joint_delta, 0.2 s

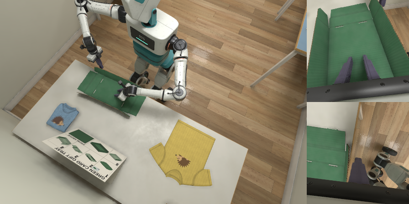R joints 99 68 -107 123 -89 72 132, 383 -254 36, 5 15 -99, -98 -20 -8, 0. L joints 76 38 -90 101 -89 47 -23, 477 3 20, 11 -61 -79, -99 -17 -1, 35. Torso joints 280. Base. Camera 748 524 1196, -30 -20 -93, -60 80 3

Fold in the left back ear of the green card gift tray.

R497500499501493495502501 L497497496498498501500501 B500500500
